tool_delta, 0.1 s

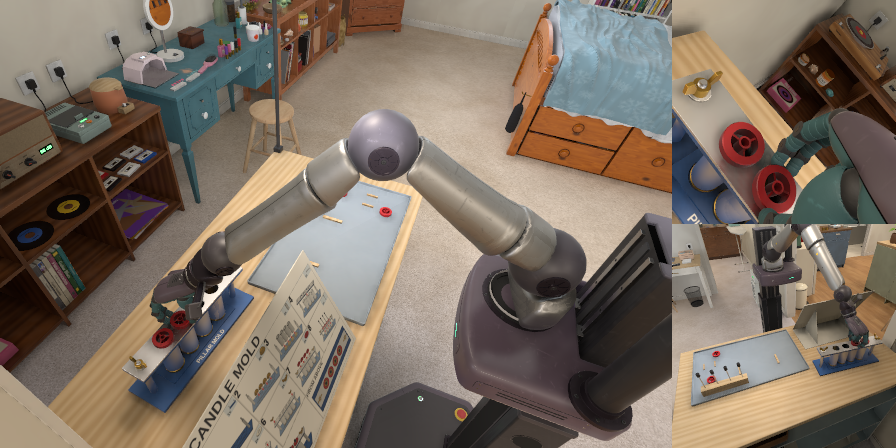R -275 753 462, 0 100 0, -100 0 6, 36, tips 15 21 124, 24 72 125, 6 72 125, -10 42 56, -22 42 51. Base. Camera 891, 5 70 72, 100 -8 0

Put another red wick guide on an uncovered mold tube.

R499499502500500500505t500496500i500503500m500503500r500500501l500500500 B500500500
